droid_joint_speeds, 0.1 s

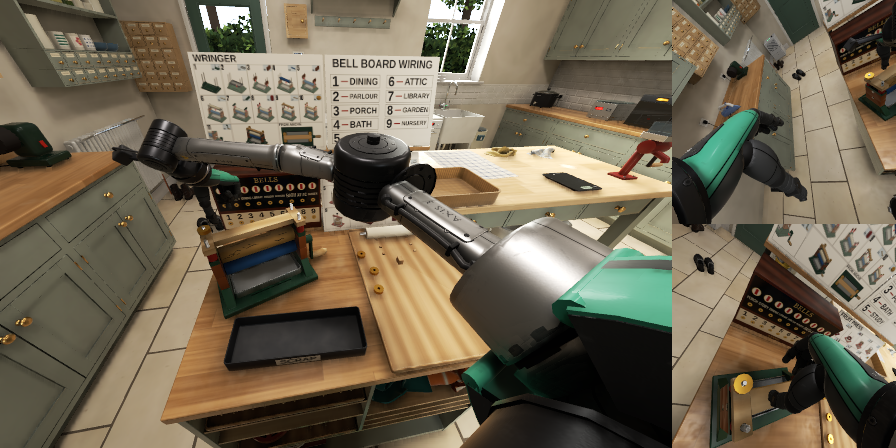R joints 96 5 -92 57 -122 88 -94, 635 -28 262, 1 0 -100, 82 -57 1, 31, tips 15 15 124, 15 79 125, 6 43 74, -10 40 65, -22 39 59. L joints 7 120 25 105 113 -74 26, 420 338 505, 0 0 -100, -100 0 0, 96, tips 15 12 123, 21 -106 124, 4 -106 125, -13 -107 122, -28 -104 102. Torso joints 360. Base. Head -29 35. Camera 90 -43 573, 70 -40 -59, -49 -87 1

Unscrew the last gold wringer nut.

[-0.01, -0.49, -0.01, -0.59, 0.03, 0.01, 0.01, 0.67, 0.000, 0.000, 0.000, 0.000, 0.000, 0.000, 0.000, 0.000, 0.000, 0.000, 0.000, 0.000, 0.000, 0.000, 0.000, -0.01, 0.02, 0.01, 0.00, 0.01, 0.00, 0.01, 0.00, 0.000, 0.000, 0.000, 0.000, 0.000, 0.000, 0.000, 0.000, 0.000, 0.000, 0.000, 0.000, 0.000, 0.000, 0.000, 0.000, 0.000, 0.000, 0.00, 0.00, 0.00]
